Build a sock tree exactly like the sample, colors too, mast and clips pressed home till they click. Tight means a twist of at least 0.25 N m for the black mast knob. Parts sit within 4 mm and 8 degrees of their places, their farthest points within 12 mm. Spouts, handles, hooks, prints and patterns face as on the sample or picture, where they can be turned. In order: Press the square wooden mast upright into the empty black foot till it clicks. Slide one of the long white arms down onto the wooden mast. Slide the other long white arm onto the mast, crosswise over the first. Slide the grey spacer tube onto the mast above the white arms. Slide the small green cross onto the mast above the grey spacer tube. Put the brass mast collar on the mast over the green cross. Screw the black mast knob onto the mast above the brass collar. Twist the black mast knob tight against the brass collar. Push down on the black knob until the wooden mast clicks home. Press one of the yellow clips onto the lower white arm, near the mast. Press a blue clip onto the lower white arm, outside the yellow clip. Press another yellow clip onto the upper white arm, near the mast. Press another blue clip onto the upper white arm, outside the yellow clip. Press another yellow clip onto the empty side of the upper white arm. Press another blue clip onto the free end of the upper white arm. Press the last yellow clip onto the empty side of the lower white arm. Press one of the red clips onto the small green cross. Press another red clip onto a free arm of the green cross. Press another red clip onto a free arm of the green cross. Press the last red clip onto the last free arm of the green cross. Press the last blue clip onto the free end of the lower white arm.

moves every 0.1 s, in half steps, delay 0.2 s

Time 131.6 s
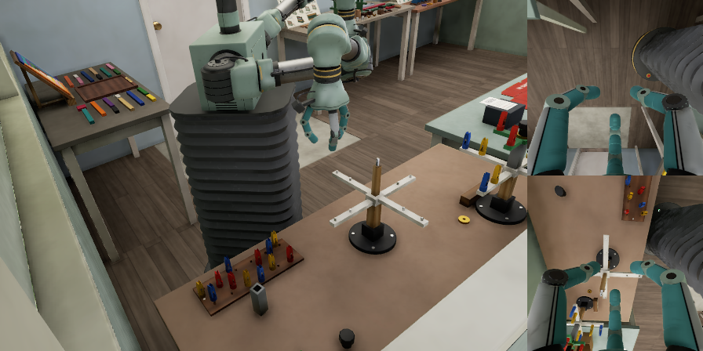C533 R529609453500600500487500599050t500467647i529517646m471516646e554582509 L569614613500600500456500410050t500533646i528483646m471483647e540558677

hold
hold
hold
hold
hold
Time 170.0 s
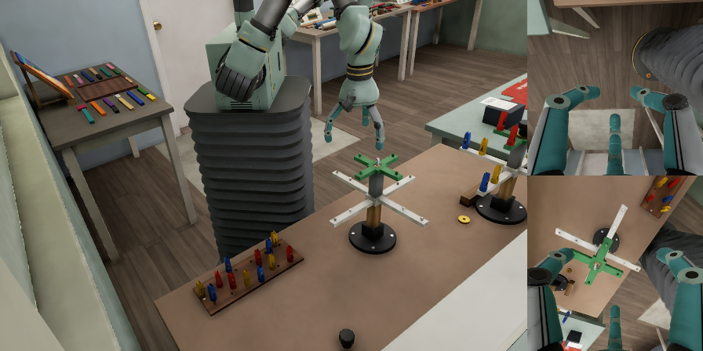C533 R546614461500600500451500587129t500428647i563536646m437536646e525511510 L586614605500600500450500414050t500533646i528483646m471483647e565558669

B515503425
B516503423
B516503424
R496498500 B514502429
B512502437
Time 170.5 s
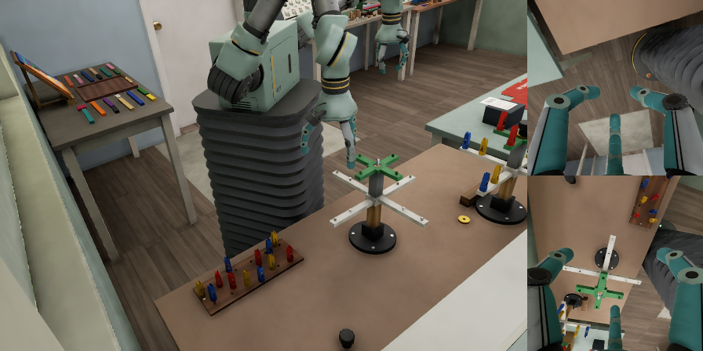C533 R528614445500600500474500597129t500428647i563536646m437536646e519510498 L603614574500600500429500429050t500533646i528483646m471483647e599558641

B510502448
B508501461
B505501476
hold
hold
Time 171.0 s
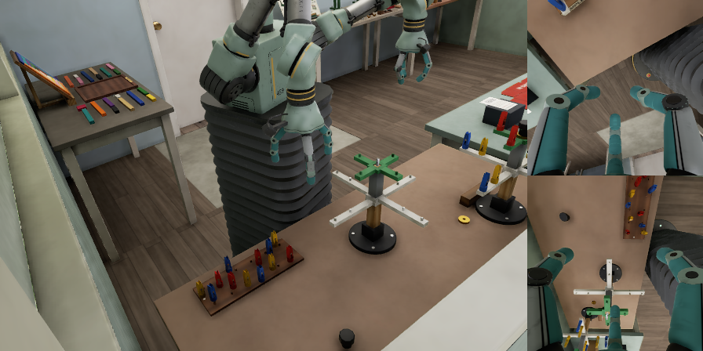C533 R512614437500600500492500600129t500428647i563536646m437536646e513510492 L609614551500600500418500443050t500533646i528483646m471483647e614558621

hold
hold
hold
hold
hold
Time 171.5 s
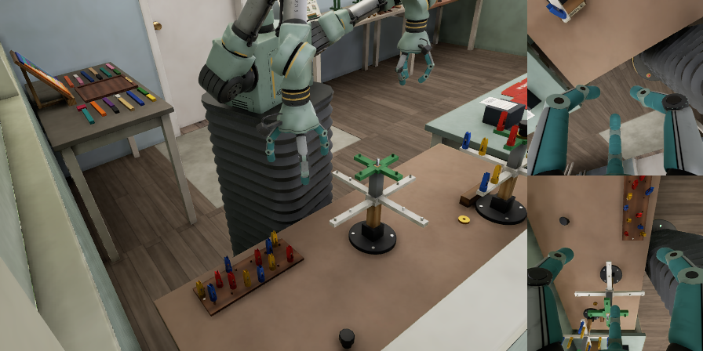C533 R510614437500600500494500600129t500428647i563536646m437536646e513511492 L609614549500600500417500445050t500533646i528483646m471483647e616558619

hold
hold
hold
hold
hold
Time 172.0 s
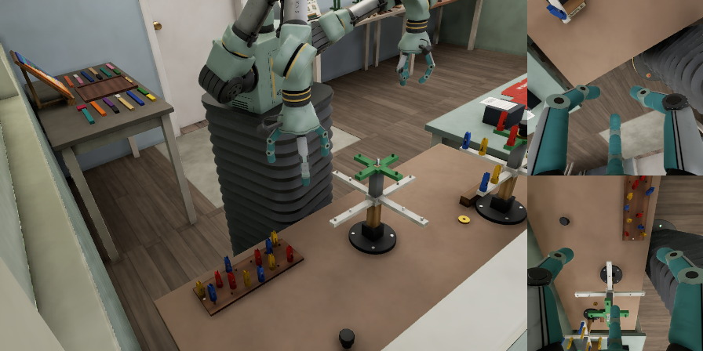C533 R510614437500600500494500600129t500428647i563536646m437536646e513511492 L609614549500600500417500445050t500533646i528483646m471483647e616558619

hold
hold
L504520477502514496500t500496500i497502500m504502500
L511546452503530492500t500488500i491506500m511506500
L520574423507548487500t500488500i491506500m511506500
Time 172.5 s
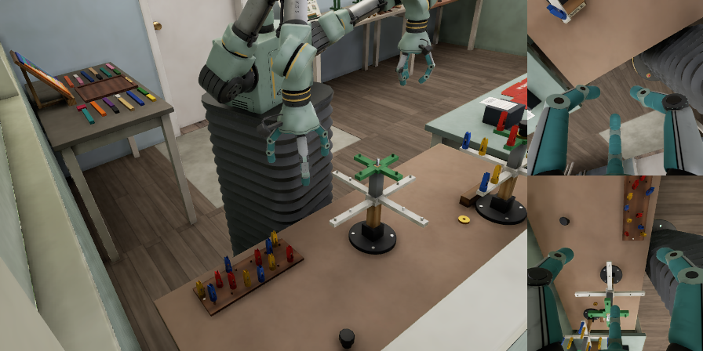C533 R510614437500600500494500600129t500428647i563536646m437536646e513511491 L610615548500600500416500446049t500532646i528483646m472484647e616558618

L526590407506556485500t500489500i490506500m510506500
L529598400504562483500t500493497i490506496m510506495
L529600400502564484500t500498500i498501500m503502500
L527600402500564482500t500494498i493504497m508505497
L527600402500564482500t500486494i483509491m517510490
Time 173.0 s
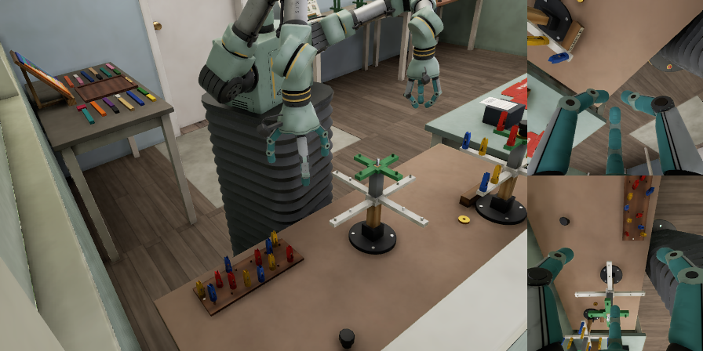C533 R510615437500600500494500600129t500428647i563536646m437536646e513511491 L615632531510599503403510479018t500518645i515491645m486492645e621560601

L529600400498564482500t500499500i498501500m502501499
L529600400496564482500t500506503i506497504m492496504
L531600400492564483500
L531600402492564483500
L531600402490564483500
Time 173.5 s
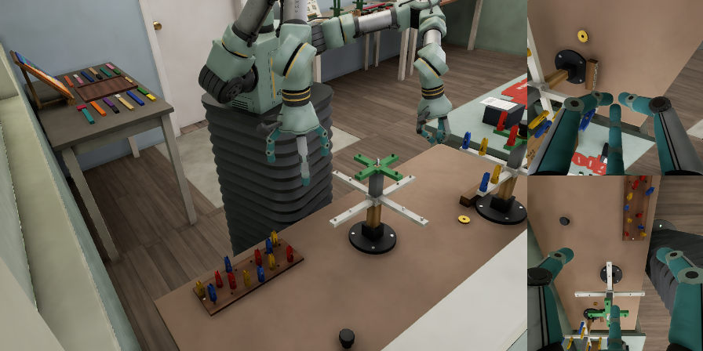C533 R510614437500600500494500600129t500428647i563536646m437536646e513510492 L623654510522597495406522525013t500516646i512493645m488494645e624569579

L531600402488564483500
L531598404488564485500
L532596408487562487500
L529584418487556489500
L525572433487546491500
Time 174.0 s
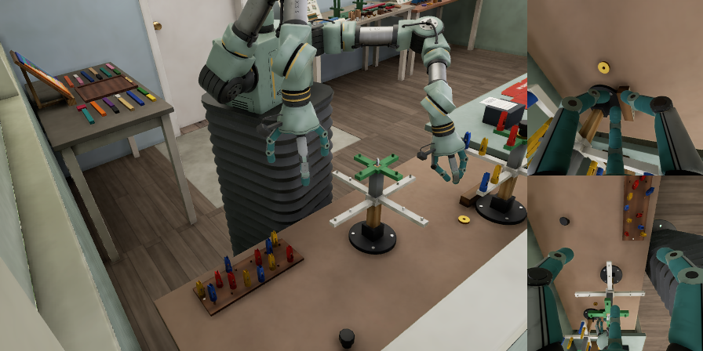C533 R510614437500600500494500600129t500428647i563536646m437536646e513510492 L631678486525593475434535566020t500518647i515491647m484491647e622588562

L519552452491532493500
L513536470493518495500
hold
L502506496
L498498500500500500500
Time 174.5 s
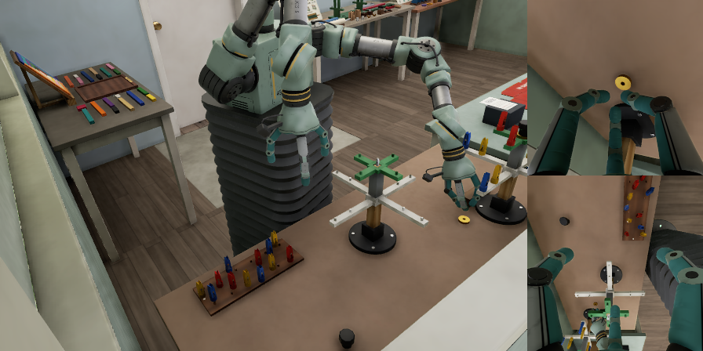C533 R510614437500600500494500600129t500428647i563536646m437536646e513510492 L635690475523591464452542577020t500518647i515491647m484491647e619599557

hold
hold
hold
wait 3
L505512491
L512526481
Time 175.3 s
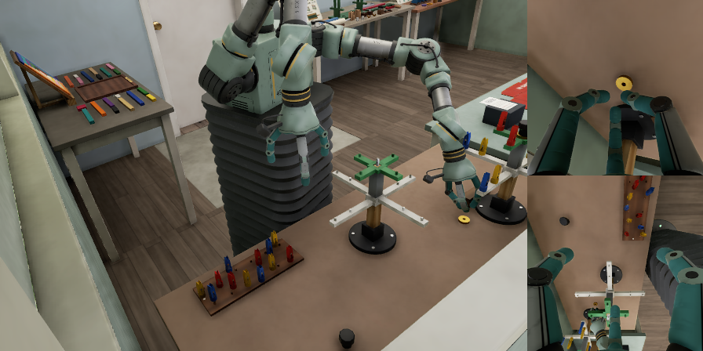C533 R510614437500600500494500600129t500428647i563536646m437536646e513510492 L635690475522591464452542577020t500518647i515491647m484491647e619599556

L512540479
L508540485
L503532494
L500522498
hold
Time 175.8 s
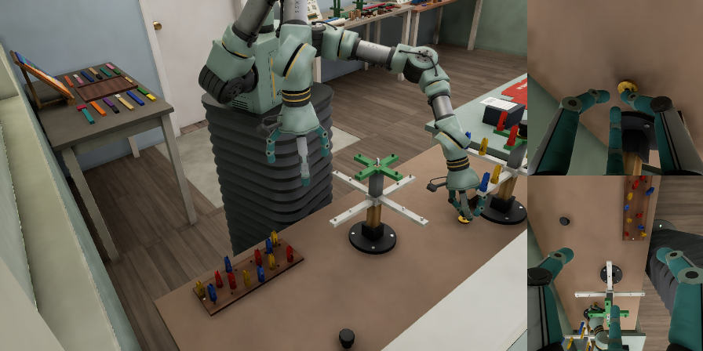C533 R510615437500600500494500600129t500428647i563536646m437536646e513510492 L638698472522591465452542577020t500518647i515491647m484491647e616606552

hold
L498504502
Lt500504502
Lt500505502
hold
Lt500506503
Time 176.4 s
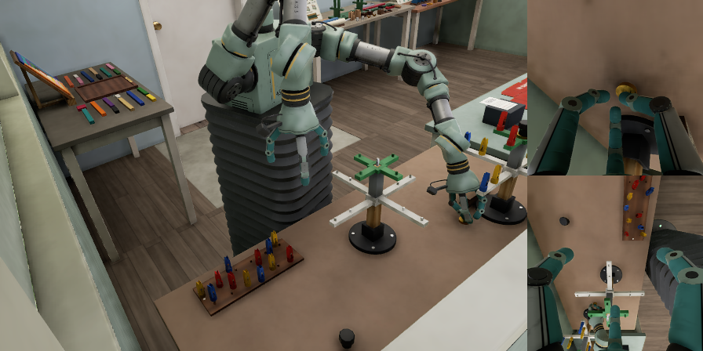C533 R510614437500600500494500600129t500428647i563536646m437536646e513510492 L638699472522591464452542577018t500515645i515491647m484491647e615607551

Lt500506503
L493504507t500507503
L487504512t500507503
L484504516
L478504521t500508504
L473502527t500509504
L467502532t500510504
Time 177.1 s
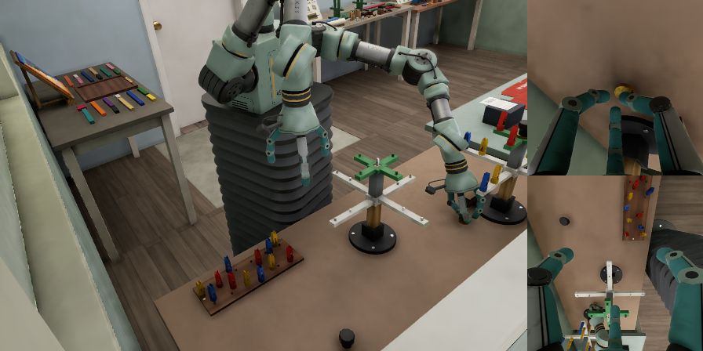C533 R510615437500600500494500600129t500428647i563536646m437536646e513511492 L637699472523590464452543577018t500515645i515491647m484491647e616606552

L464504538t500511504
L460504539
L458504541t500511504
L460504541t500512504
L462504538t500512504
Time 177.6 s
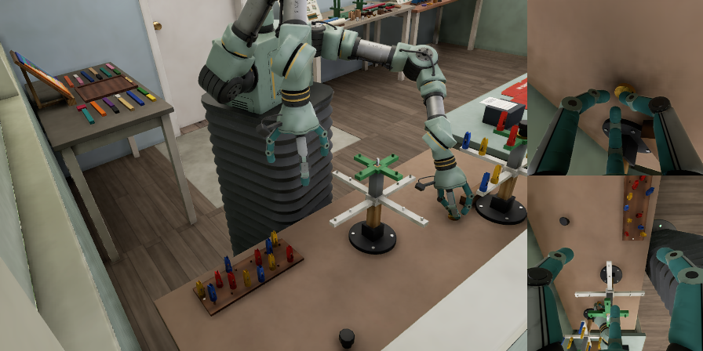C533 R510614437500600500494500600129t500428647i563536646m437536646e513510492 L630698478523590464452543577018t500515646i515491647m484491647e618605557

L468504534t500513504
L473506527
L482506520
L487506513t500512503
Lt500513503
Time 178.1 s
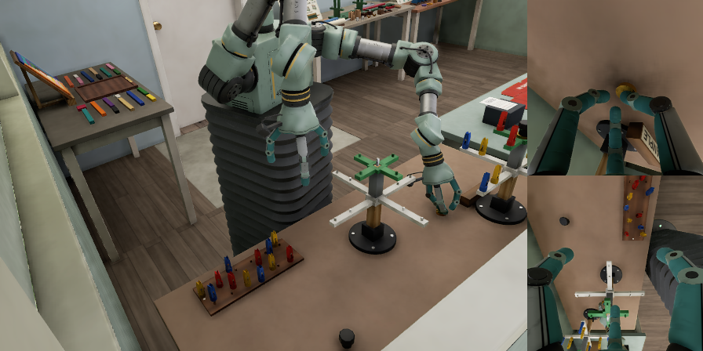C533 R510614437500600500494500600129t500428647i563536646m437536646e513510492 L624698484523590464453543577019t500517646i515491647m484491647e620604562

hold
Lt500512504
hold
L495504507
L495492507
L495478509
L492466515
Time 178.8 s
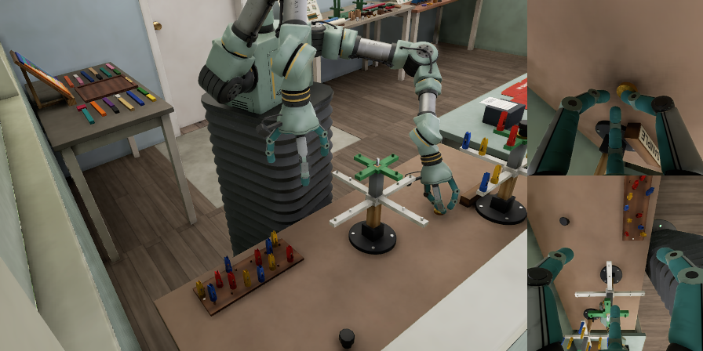C533 R510614437500600500494500600129t500428647i563536646m437536646e513511492 L623698485523590464452543577020t500519646i515491647m484491647e620604563

L488460519t500505502
L486460522t500495499
L486470520t500490497
L489482513t500491497
L495490507t500494498
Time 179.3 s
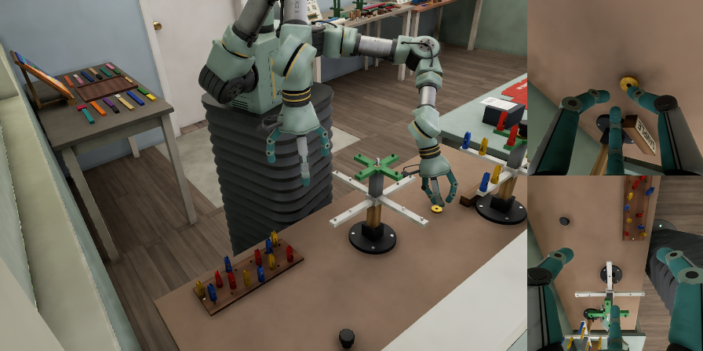C533 R510614437500600500494500600129t500428647i563536646m437536646e513510492 L622692487523591464452542577026t500528650i515491647m484491647e622600566

hold
hold
hold
hold
hold
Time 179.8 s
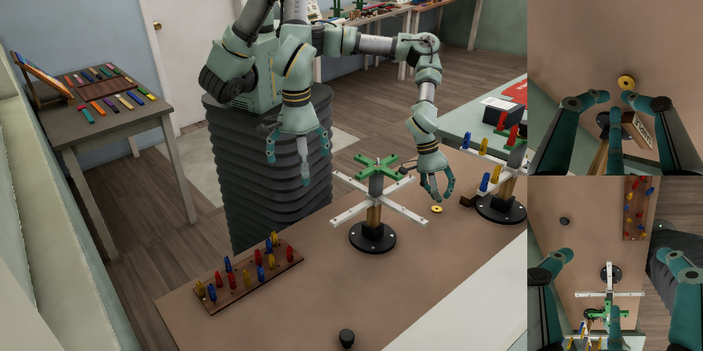C533 R510614437500600500494500600129t500428647i563536646m437536646e513510492 L621690489522591464452542577020t500518647i515491647m484491647e622598567

hold
Lt500503501i503498501m497498501
Lt500518505i516490505m484490505
Lt500538505i536479505m464479505
Lt500551501i547473500m453472500
Lt500544496i541477495m460477495
Lt500528494
Lt500514496m489494496
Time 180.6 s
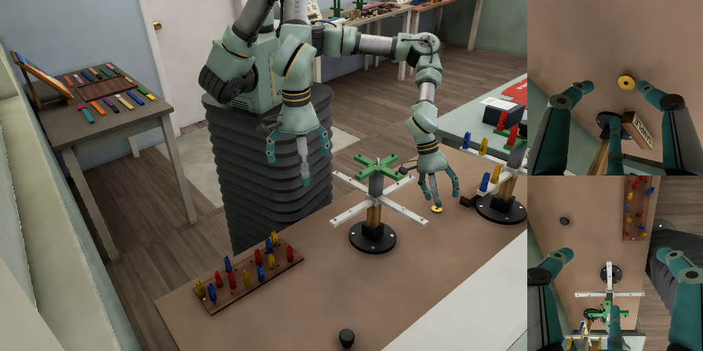C533 R510614437500600500494500600129t500428647i563536646m437536646e513510492 L621690489522591464452542577109t500563652i554469652m446469652e622598567

Lt500506498
hold
Lt500499500
L498484500502496502500t500490500i493504500m507504500
L498458500507486505500t500487500i490506500m510506500
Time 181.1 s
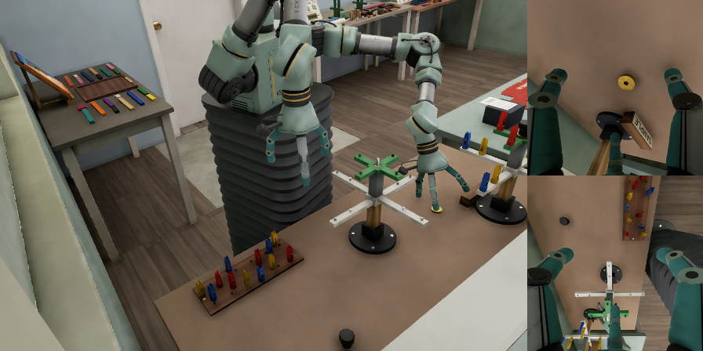C533 R510614437500600500494500600129t500428647i563536646m437536646e513510492 L621690489522591464452542577142t500583647i571460647m429459647e622598567

L498436498511474509500t500489500i490505500m509505500
L498430498517460512500t500492499i491505499m509505499
L498450498520452518500t500494500i491505500m509505500
L498484498520450520500t500495500i490505500m509505500
L498522500521444524500t500494500i490506500m510506500
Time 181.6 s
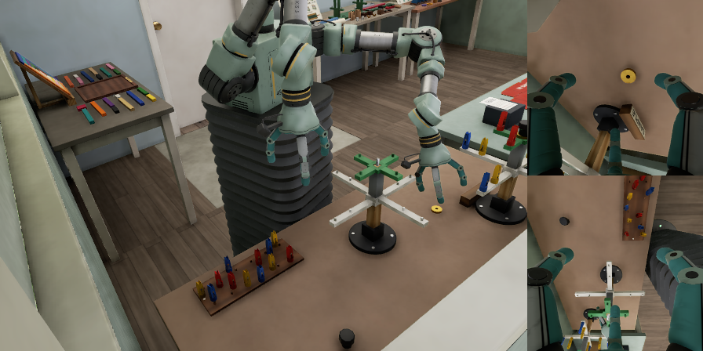C533 R510614437500600500494500600129t500428647i563536646m437536646e513510492 L621682489522593472441536572121t500569647i559466647m441466647e622592565

L498552500521436530500t500493500i490506500m510505500
L500564500520432532500t500492500i490506500m510506500
L500564500514438533500t500492500i490506498m510506499
L500554500509454523500t500492500i490506494m510506495
L498544502504474514500t500492500i490506490m510506491
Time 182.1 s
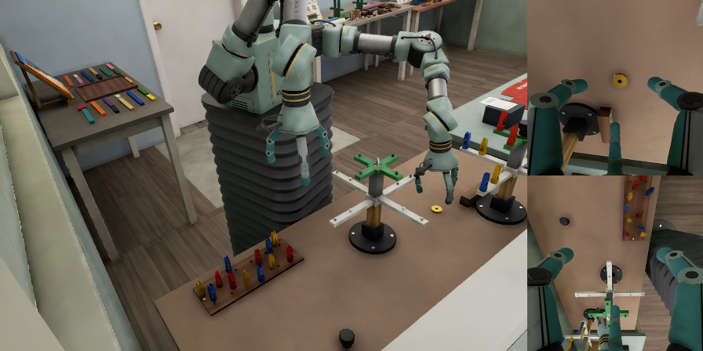C533 R510614437500600500494500600129t500428647i563536646m437536646e513510492 L621687489510599495410511543092t500559647i544475647m455474647e619595555

L498530502t500492500i489506488m512507487
L498516502t500489495i491505491m510505490
Lt500488491i496502495m503502494
Lt500488489i498501499m502501499
Lt500489491m501501500
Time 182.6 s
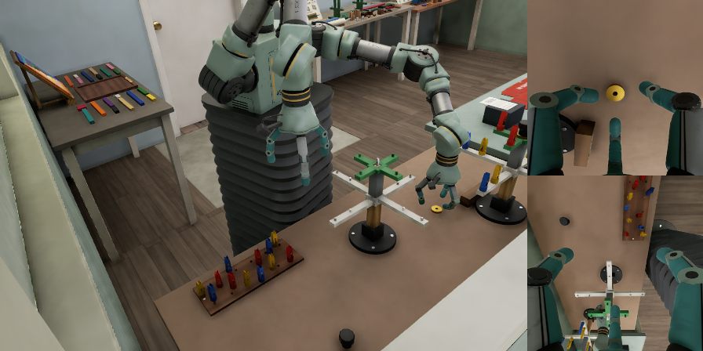C533 R510614437500600500494500600129t500428647i563536646m437536646e513510492 L621696489500600500403500523053t500543644i527485633m474485633e616604552

Lt500490498i492504497m508505497
Lt500504504i499500500m501501500
Lt500502500
Lt500500496m497498501
Lt500496495i500501499m500500499
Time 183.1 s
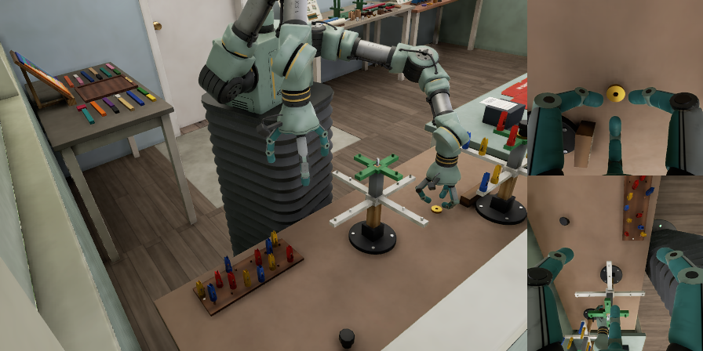C533 R510614437500600500494500600129t500428647i563536646m437536646e513510492 L621697489500600500403500523038t500530637i522487631m478487631e616604552

Lt500492496i489507494m511506494
Lt500500499i501500500m499499500
Lt500501500m497498502
Lt500502500
hold
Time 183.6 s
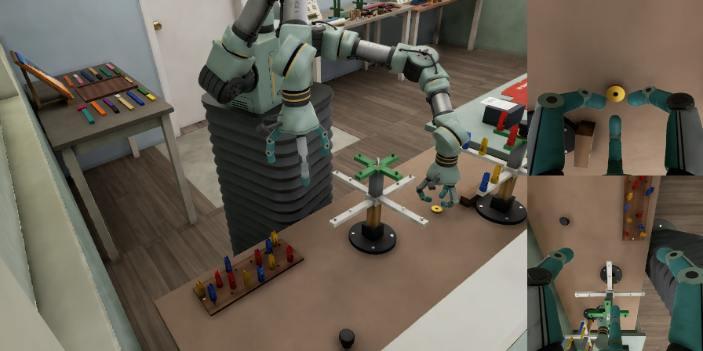C533 R510614437500600500494500600129t500428647i563536646m437536646e513510492 L621697489500600500403500523034t500528632i521488630m479488630e616604552

hold
L496520502
L496542502
L496552504
L498540502
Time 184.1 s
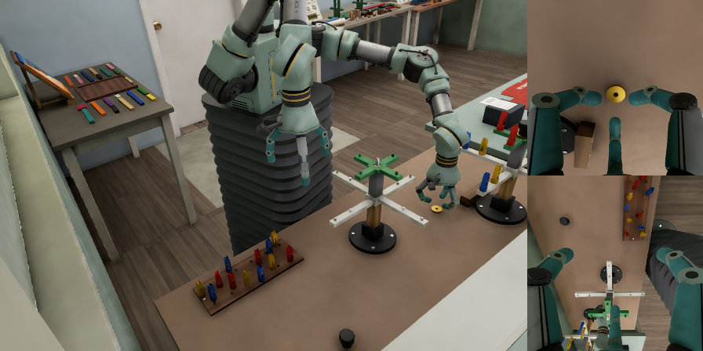C533 R510614437500600500494500600129t500428647i563536646m437536646e513510492 L621698489500600500403500523042t500529632i525486632m475486633e616604552

L498520502
hold
hold
hold
L498498502t500494501i496502501m504503500
hold
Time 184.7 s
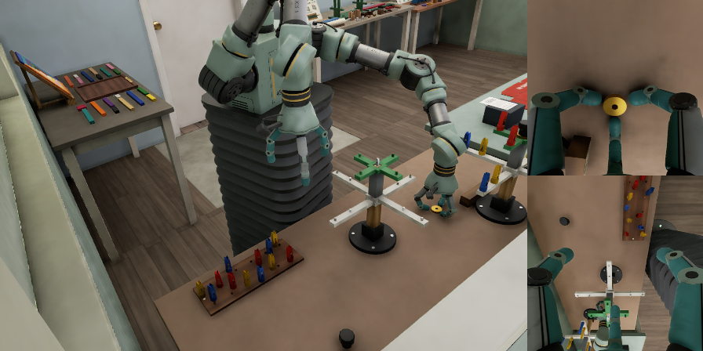C533 R510614437500600500494500600129t500428647i563536646m437536646e513510492 L621705490500600500403500523042t500529632i525486632m475486633e614610550

Lt500495500i496502500m505503500
Lt500497500i495503500m505502500
Lt500497500i495503500m505502500
Li495503500m505502500
Lt500501499i499501499m501501499
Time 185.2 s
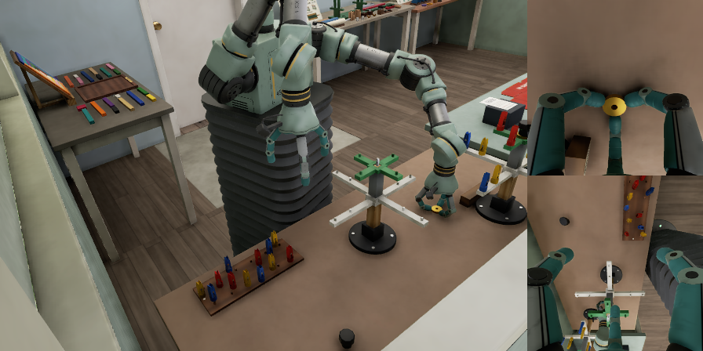C533 R510614437500600500494500600129t500428647i563536646m437536646e513510492 L621705490500600500403500523029t500523633i520488633m481489633e614610550

Lt500499498i496502497m504502497
Lt500496497i492504495m507504495
Lt500494496i490505494m509505494
Lt500494497i491505495m508504495
hold
hold
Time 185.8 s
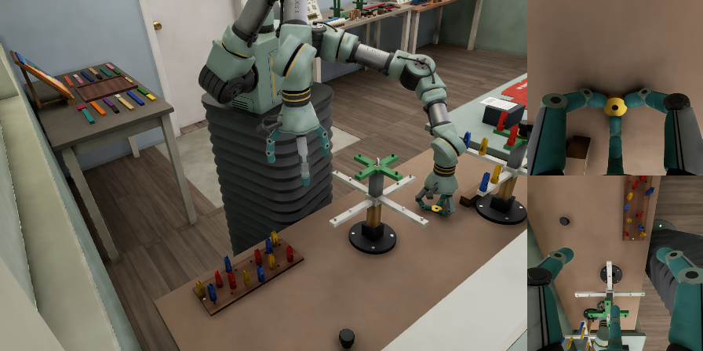C533 R510614437500600500494500600129t500428647i563536646m437536646e513510492 L621705490500600500403500523026t500522632i518490632m482491632e614610550

L498470500
L496440498500498500500
L495400494500496500500
L491378493502494500500
L484364484502492500500
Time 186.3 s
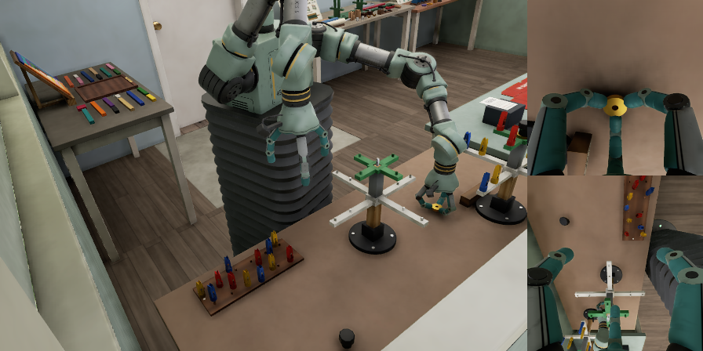C533 R510614437500600500494500600129t500428647i563536646m437536646e513510492 L620700489500600499403500523026t500522632i518490632m482491632e616604552

L475364477500490500500
L468372465500488500500
L463382456500488500500
L454396445502490500500
L447406438500490500500
